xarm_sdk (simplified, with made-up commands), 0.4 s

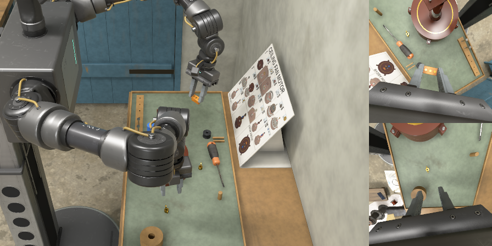R 436 -253 170, 0 0 -100, 98 19 0, 39. L 532 133 217, -19 -16 -97, -72 69 3, 33. Base. Camera 405 -1148 1294, 5 73 -69, 100 -4 4
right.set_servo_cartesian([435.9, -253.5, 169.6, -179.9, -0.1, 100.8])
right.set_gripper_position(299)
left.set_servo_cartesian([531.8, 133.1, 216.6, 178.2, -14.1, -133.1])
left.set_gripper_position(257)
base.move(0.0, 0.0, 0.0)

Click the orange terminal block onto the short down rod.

right.set_servo_cartesian([435.6, -253.6, 169.4, -179.9, -0.1, 100.8])
left.set_servo_cartesian([483.2, 25.8, 237.4, 177.2, -20.8, -163.0])
left.set_gripper_position(221)
